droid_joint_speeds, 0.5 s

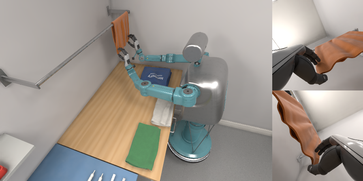R joints 83 15 -58 46 -104 -62 142, 798 -213 1145, 92 -14 37, -37 6 93, 45, tips 16 16 124, 21 76 126, 4 76 125. L joints 94 2 -95 46 -76 -75 145, 759 14 1133, 91 -16 37, 37 -7 -93, 44, tips 15 -16 124, 21 -76 126, 4 -75 125. Torso joints 178. Base. Camera 68 899 1730, 38 -61 -69, -88 -48 -6

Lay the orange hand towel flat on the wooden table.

[0.00, 0.00, 0.00, 0.00, 0.00, 0.00, 0.00, 0.70, -0.002, 0.011, 0.000, 0.000, -0.017, 0.000, 0.000, -0.015, 0.000, 0.00, 0.00, 0.00, 0.00, 0.00, 0.00, 0.00, 0.72, 0.000, -0.012, 0.000, 0.000, 0.018, 0.000, 0.000, 0.015, 0.000, 0.000, 0.000, 0.000, 0.000]
